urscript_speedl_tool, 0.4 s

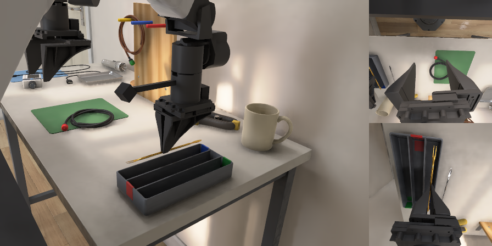R -23 277 518, 0 100 -1, -62 1 78, 2. L -308 176 645, -2 100 -3, -72 1 70, 75. Camera 339, 2 40 92, 100 -5 0

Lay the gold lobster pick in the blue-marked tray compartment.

speedl(in_tool([-0.001, -0.008, 0.012, 0.00, -0.01, 0.00]), a=5) # right
rq_move(255) # right
speedl(in_tool([0.000, 0.000, 0.000, 0.00, 0.00, 0.00]), a=5) # left
rq_move(0) # left
